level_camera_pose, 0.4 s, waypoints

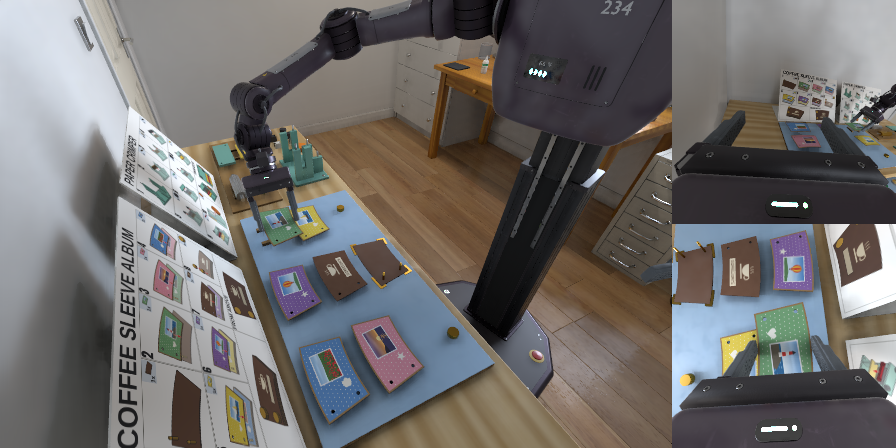R -155 500 611, 22 84 -49, -91 0 -41, 77. L 365 301 189, -98 7 -16, -17 -14 98, 110. Base. Camera 571, -2 64 77, 100 3 0
R461625403522584451409500459077 L591575297402507484483486598110 B500500500

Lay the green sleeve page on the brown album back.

R498625390523584451409500458068
